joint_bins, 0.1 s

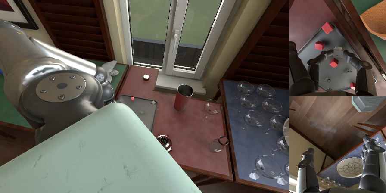R joints -11 123 0 102 -70 29 20, 424 -540 1082, 0 0 -100, 0 100 0, 126, tips 0 -75 145, 23 74 147, 0 74 147, -23 74 147. L joints 78 104 -127 122 -44 -14 4, 191 453 767, -2 -12 -99, 8 99 -12, 22, tips 0 22 145, 23 -102 129, 0 -17 146, -23 -102 129. Torso joints 761. Base. Head 52 53. Camera 98 58 1479, 37 47 -80, 79 -62 0

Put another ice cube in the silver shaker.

128 128 128 128 128 128 128 255 128 128 128 128 128 128 128 128 128 128 128 128 130 129 141 135 113 130 138 10 128 127 128 128 129 129 128 129 127 128 128 128 128 128 128 128 128 128
